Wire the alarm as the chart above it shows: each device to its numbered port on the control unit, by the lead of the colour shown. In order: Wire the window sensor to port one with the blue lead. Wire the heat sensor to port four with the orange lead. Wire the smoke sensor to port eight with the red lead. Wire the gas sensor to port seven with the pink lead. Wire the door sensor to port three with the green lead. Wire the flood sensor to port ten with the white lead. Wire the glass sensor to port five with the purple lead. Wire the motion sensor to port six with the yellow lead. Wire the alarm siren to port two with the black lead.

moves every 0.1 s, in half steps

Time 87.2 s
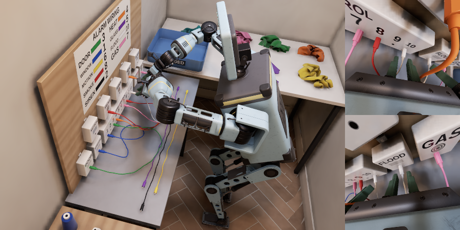C544 R477774611433575499525524594023e573709654 L474775579442572538519467592023e513719483

R544488503505526498500 L587476458494474500500e502466494
R540494503504530500500 L586482445494468500500e503468497
R539494505504530500500 L578486433492466499500e503474499
R540492503505530498500 L556488417492466499500e502478484
R542496504504532495500 L535496400492464499500e498484469
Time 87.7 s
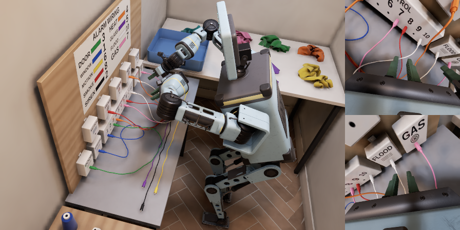C544 R489771612437575520549520585023e573706654 L495770562434573516492472596023e514711480

R542494504504532495500 L513502391493466497500e496490453
R540492502505530498500 L496502388493468497500e497490445
R542498502504530495500 L493508387493468497500e497496438
R542496504504530495500 L492506388493470497500e500496433
R540494503503532497500 L492504388493470497500e502500432
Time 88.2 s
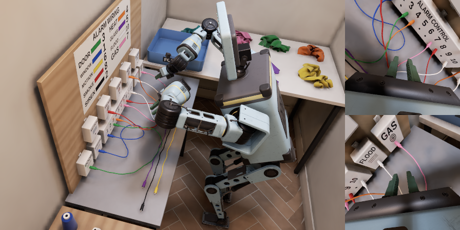C544 R501770613448576539573515567023e570703650 L495771531434575491463479590023e513709464

R540500503503532497500 L492506388493470497497e505504431
R541504506504530495500 L492506388493470497500e509498430
R540506508502530494497 L491504390493470495500
R538510507502530494500 L493504391495470496500
R536514508502532494500 L496506390495470496500e521504429
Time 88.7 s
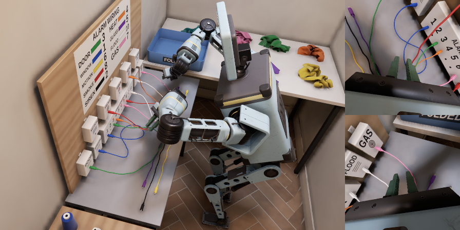C544 R512771614465576554590511543020e567702647 L493772501443576469439485577020e516710443

R535518510502532494500 L494506389493470495500e525502430
R535522510502530496500 L494504394493470495500e527508429
R536524513502530496500 L494504394496470494500e533506431
R534522512502530494500 L495504392496470494500
R534524512500530494500 L495504392495472496500
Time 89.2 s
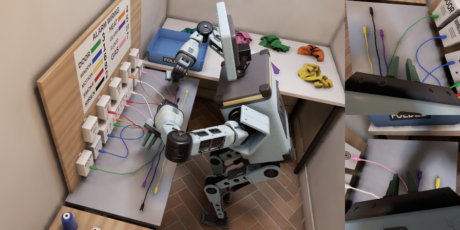C544 R522777617486576563599506515020e563706645 L491773470458577451418492557020e525712423

R533524509500530496500 L497506393495472496500
R534524512500532496500 L499510393496470494500e543508444
R533524509500530496500e494514498 L501518399499470493500
R531522509500526496500 L506536418498472495500e528522464
R526518506500522496500 L512552436497474497500e515532478
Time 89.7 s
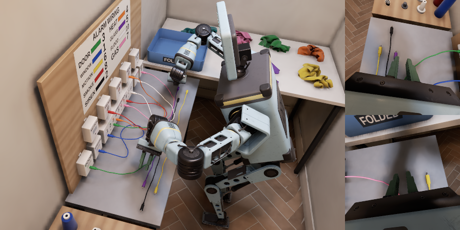C544 R531783620507577564599502487020e562710645 L491778443477577440406498533020e535715408

R517516505500516496500 L513550458498482495500
R509506504501510498500 L507526477499490497500
R506504502 L504514491
R502502501500502500500 L501504498
hold
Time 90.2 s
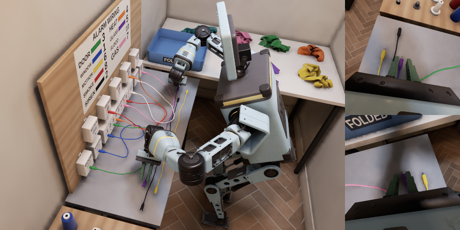C544 R533786621515576563597500478020e562713646 L493786436485577438403500523020e537719407

hold
hold
R500510500 L500510500
R500522500500498500500 L500522500
R502534501 L500534500500502500500
R502540501 L501540498
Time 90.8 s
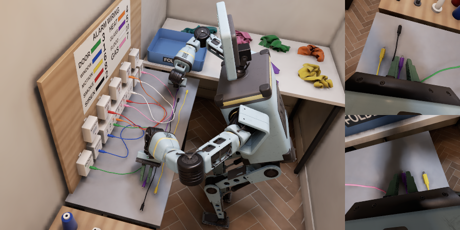C544 R534790621514576563598500478020e562715645 L493790436485577438403500524020e536721407

R500536500 L499534497
R498526499 L500524500
R500514500 L499514502
L499506502
R500506500
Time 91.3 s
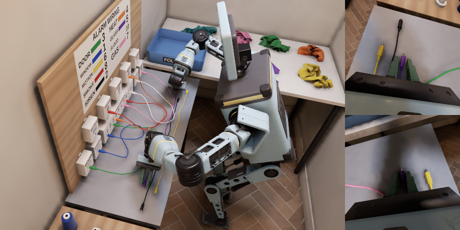C544 R533795621514576563598500478020e560718645 L493795436484576437403500524020e535723408

R500506500498498499480 L500506500500500500480
hold
hold
R500506500
hold
hold
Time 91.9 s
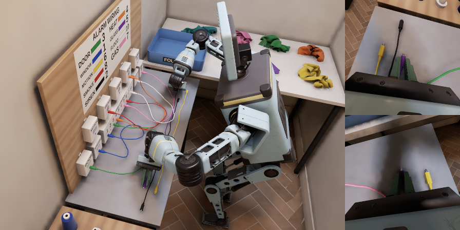C544 R534795621513577563598500479011e561718645 L493795436485576437403500524012e535723408

R501496498 L495494502e499490502
R499480497 L497480507502502501500
R492458494500494500500 L500462522503506499500
R483446493500488500500 L503450536501512498500
R471448497500478500500 L502456559500522500500
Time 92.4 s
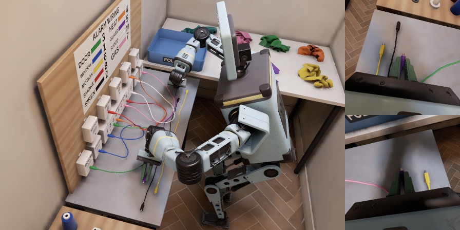C544 R532788619510577563599500484011e561714645 L493788441482577439404500529012e534720409

R463458500500468500500e507462499 L500468578500530500500e472482532
R460464503500466500500 L500474584500534500500e468480541
R460464503500466500500 L500474584500536500500
R461464501500464500500 L500476584500536500500
R461464501500464500500 L502476585500534500500e471478549
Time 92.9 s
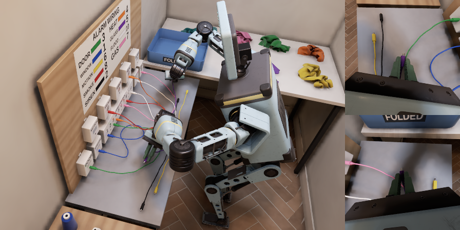C544 R521777620490577563599500516011e564705645 L493780463463577447418500558012e527715419

R459464500500466500500 L502474585500534500500e473476549
R461464501500466500500 L501472587500536500500e476478547
R460464498499464502500 L499474586500536500500e478478547
R460466498499464502500 L501474587500534500500e479480550
R461464499500466500500 L502474585500534500500e483480547
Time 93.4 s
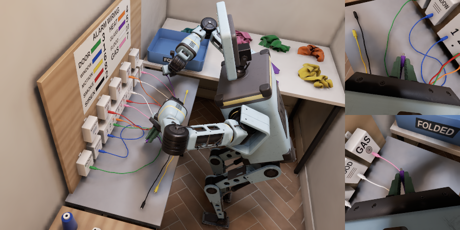C544 R510767620469577556588500548011e569700648 L494773487448576462442500582012e520709434

R461464499500466500500 L500476584500534500500e485482546
R460464497500464500500 L492480581502536501500e489486541
R460464497500464500500 L485486574500536500500e491492531
R462464497500466500500 L473492565500534500500e494496526
R461464499499466502500 L462500560500534500500e495500513
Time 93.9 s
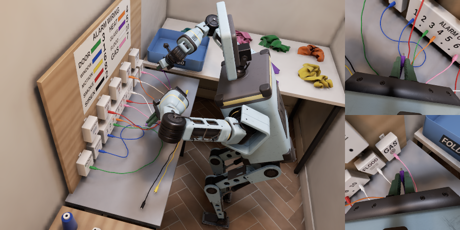C544 R500758619454577545569500572011e574697651 L492768507439577480469501595012e517706444

R462464497499464502500 L451508551500536500500e497506507
R462464497500464500500 L441514543500536500500e498510499
R461464495500464500500 L431518536502536501500e499516493
R463464495500466500500 L426522532502534501500e497524492
R467466495500468500500 L428524527500532500500e497522492
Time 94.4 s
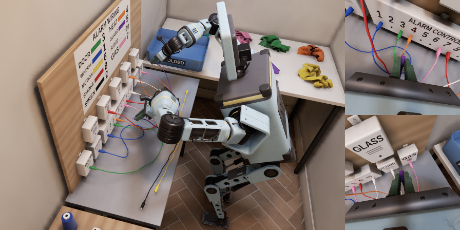C544 R488747618441577525539500592011e579696654 L474772521436577503506500600012e516709445

R469472496500472500500 L436522523500528500500e497520497
R479480498500480500500 L454514516500520500500e498512499
R488488497500488500500 L473510508500512500500e499510497
R494492498499494502500 L487500505502506501500e499502502
R498500499 L497502501
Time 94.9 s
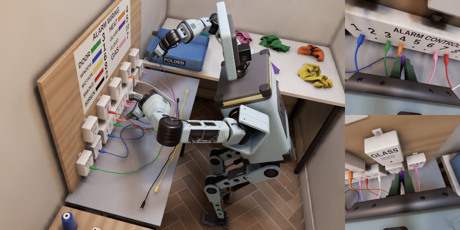C544 R483742618437576515523500597011e580696654 L463776525438577514522500597012e515712445

hold
hold
hold
R492506492 L499504513
R483514484 L496510526
R471520477 L488520534
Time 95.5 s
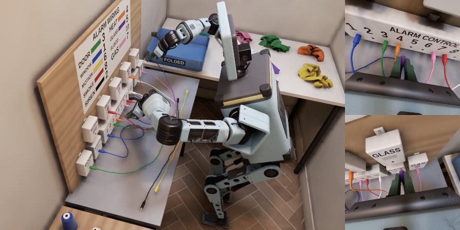C544 R481743616437576515523500597011e577697653 L463777528438577514522500597012e514713448

R465522475 L479526535
R466516482 L476520527
R470508494 L474510515
R476502501 L475504507
R479500504 L479500504e498496514
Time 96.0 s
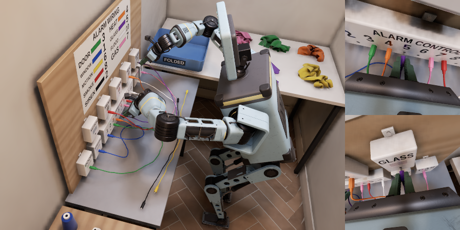C544 R473747613437576515523500597011e570698648 L457781534438577514522500597012e513717455

R481498505 L481498505
R476500505 L477500503
R480502507 L482502501499500502500
hold
hold
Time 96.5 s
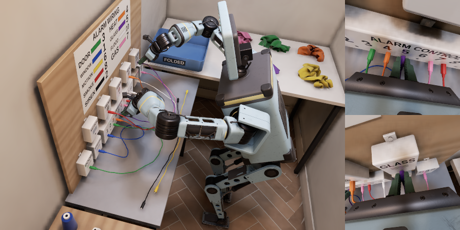C544 R471746613438577514522500597011e569698647 L455781535438577514523500597012e513716457

hold
R478502506 L481502503
R471502507 L474502505
R473502508 L474502505
hold
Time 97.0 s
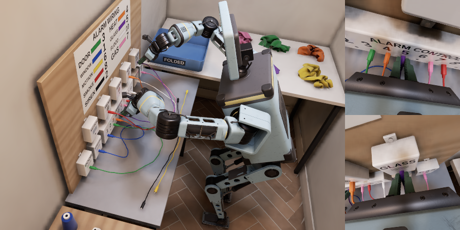C544 R471746613439578515523500597011e568699646 L454781535438578514523501597012e512717458

hold
R488502504 L488502502
R499500502 L501502498
R502500501 L503502499
R502500501
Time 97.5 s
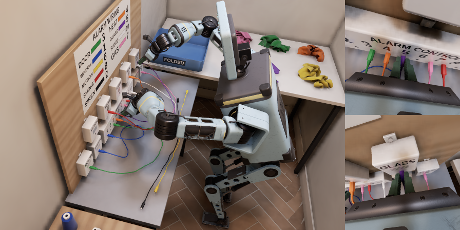C544 R471746613438577515522500597011e569698647 L454781535437577514523500597012e512717456

R500500500500500500500
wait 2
R502500501
hold
R502500501500500500512 L503502499500500500512
hold
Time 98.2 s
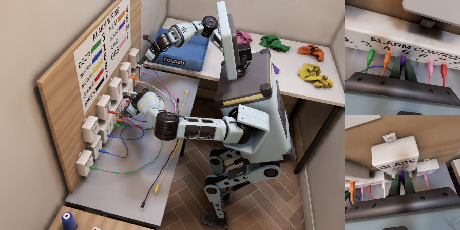C544 R471746613437576514522500597018e569698647 L454781535437576514523500597019e512717456

hold
hold
hold
hold
R510492498 L507490499
R521484496500502500500 L519482495
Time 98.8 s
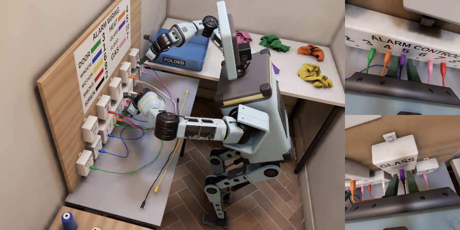C544 R472745613437576515523500597023e570698648 L456780534437576514523500597024e513716456

R541474495500506500500 L540472488500496500500e505474483
R559470494500512500500e530472510 L558466481501488498500e510468480
R568478498500524500500 L575470470501478498500e507476483
R571492501501532498500e517486505 L585480462500470500500e506480485
R571498501501536498500e508500506 L584484455500466500500e506480492
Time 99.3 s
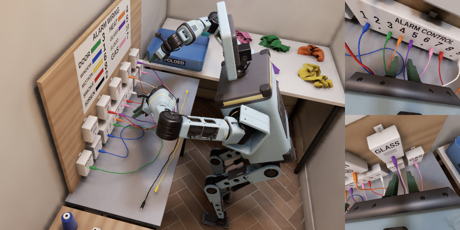C544 R489740612441577527541500591023e576692650 L475772526436576503505500600024e514710451

R571500501501536498500e503510508 L580488449500464500500e505484493
R568504502500536500500 L568492440500462500500e505486487
R568510504500536500500 L557496430499462497497
R566514503501536498500 L543500416499462497500
R562522502501536498500 L532504407500464500500
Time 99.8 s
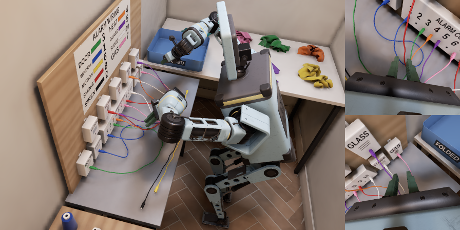C544 R508742612454576545570500572023e577692651 L490770507438576481470500595021e516707445

R558530500501536498500 L523506401500464500500e517504442
R556538501501536498497 L521508398499464497500e522502442
R553544502500536500497 L521506398499464497500e526504437
R551550502500534500500 L521506398500464500500e530510432
R551554502500534500500 L521506398500464500500e534516434
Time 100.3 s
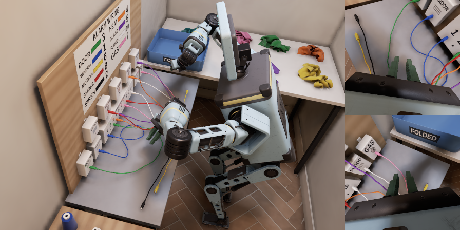C544 R523754613471576557589500545020e573695648 L496772479449577462440499580021e523709427

R551552502500536500500 L519506397500464500500e539516432
R550552504501536498500e481504483 L521508398498464499500e540514434
R551554502501536498500e482500482 L520508400498464499500e546514437
R549552501500536500500e481514488 L522506401500464500500e552518437
R548552500500536500500e480516490 L522504401500464500500e556520439
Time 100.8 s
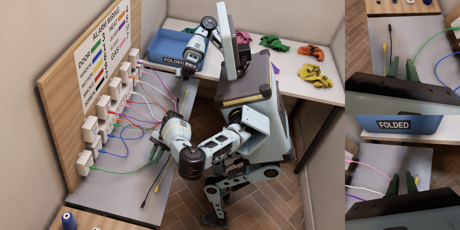C544 R537769613492576564599500512020e567698645 L501774451465577447416500555021e536713408

R548556500500536500500e480520490 L520514404500464500500e553524444
R541558500500534500500 L520526411498466499500e548526457
R532554500500532500500 L519540428498468499500e537522468
R525552502500530500500 L517550444500472500500
R517538501498520499500 L512542466500480500500
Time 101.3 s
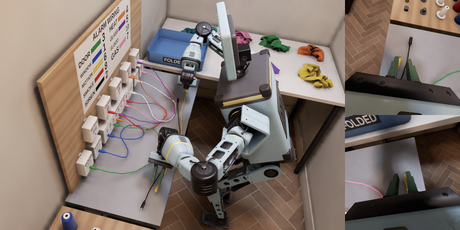C544 R547784613512576563598500482020e562706643 L506783430483577439404500528021e548720397

R509522499498512499500 L506526481500488500500
R504510500 L504512491500494500500
hold
hold
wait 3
L499500502
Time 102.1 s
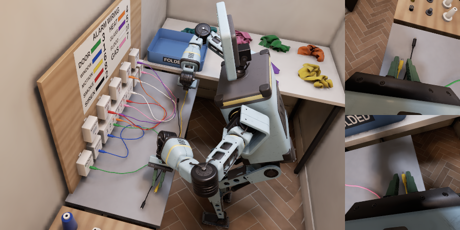C544 R548786613514577562598499478020e561708643 L507786429485577438403500524021e549721397

hold
hold
hold
R500512500 L499508502500504500500
R500524500 L500518504500508500500
R498532499 L501530507500512500500
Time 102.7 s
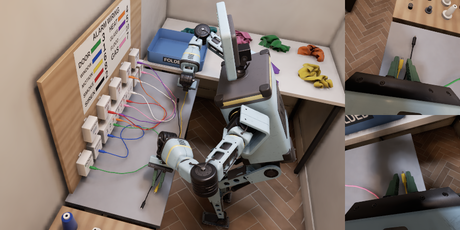C544 R548788613514577562598499478020e561710643 L507788429483577438404500526021e548722397

R499538497 L501540507499514502500
R501534498 L501536503
R500526500 L499528502500504500500
R500514500 L499516502
R500506500
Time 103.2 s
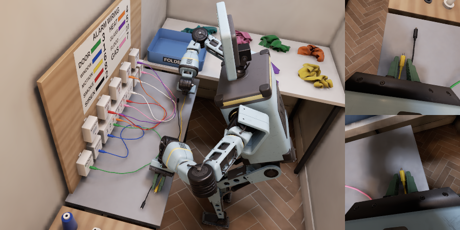C544 R548795613514577563598500478020e559715642 L507795430479576439406500533021e547724398

R500506500500500500480 L500506500501500498479
hold
hold
hold
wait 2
R501494498 L502496501
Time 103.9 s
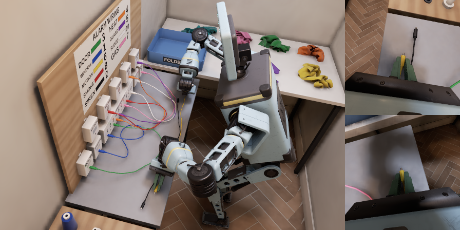C544 R547795613514576563598500478011e558715642 L507795430479576439406500533011e546724398

R500480496 L500482504
R492460484500494500500e498470490 L494460508502504501500
R481450468500488500500e488464476 L488446512500510500500
R465456449500478500500e475466455 L472450516500520500500
R455470436500468500500 L456460517500528500500
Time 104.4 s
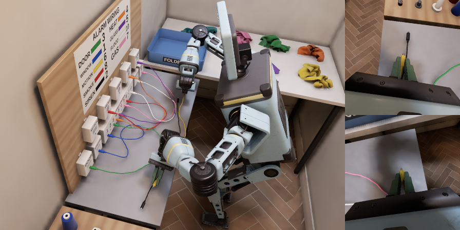C544 R544787608510577563599500485011e556708636 L505786433476577441408500539011e548721397

R449472429500466500500e467468432 L449460518500532500500e501482498
R449474429500466500500e470458425 L449462518500534500500e503480503
R449476429500464500500e476468432 L451464519499534502500
R447476428500464500500e481482442 L451464519500534500500
R449476429498464499500e485486446 L451464519500534500500
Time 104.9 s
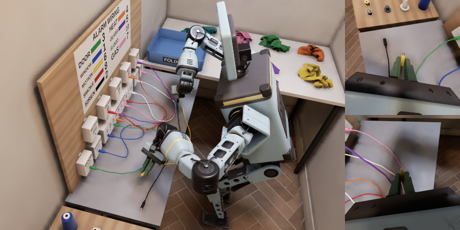C544 R530779588489576563598500518011e548700618 L492776438458577451424500565011e548717397

R450476427497464501500e489482448 L453464519500532500500
R450476427499464502500e490486450 L453462519500532500500
R450474427500466500500 L452462521502534501500
R450476427500466500500 L452464521502534501500
R450476427500464500500 L453464519499534502500
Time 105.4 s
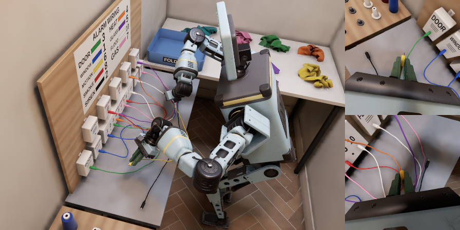C544 R515772566467577555585499553011e545697604 L477765444444577469451500587011e550715397

R445480434500464500500 L453464519499534502500
R442486441497464501500 L455464520500532500500
R437492452497464501500 L455464520500532500500
R433498464500464500500 L454462522500534500500
R428506475500464500500e493520506 L454462522500534500500e492484510
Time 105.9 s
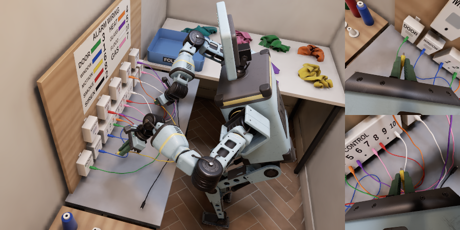C544 R498768551450577540562499578011e544697597 L464754450437577488482500598011e549713398

R424512484499464502500 L454464522500534500500e492480510
R420520495497466501500 L457464521500534500500
R417524502498466499500 L457464519500532500500
R420524504500466500500 L460468518500530500500
R431522504499470502500 L466472519499526502500
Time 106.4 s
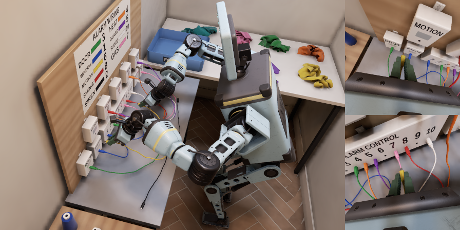C544 R478772549441577524536499593011e542705601 L453745455437577506510500599011e545709401

R448516505499480502500 L476480512499518502500
R470510505500488500500 L486488507500512500500
R487504501 L495494502
hold
hold
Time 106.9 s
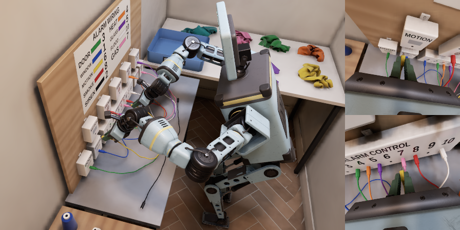C544 R468775550437577515523499597011e542708602 L448741458437577515523500597011e543708403

L500500500
hold
R498500499 L499502502
R495502491 L497506507
R488508482 L491512516
R476514475 L485518526
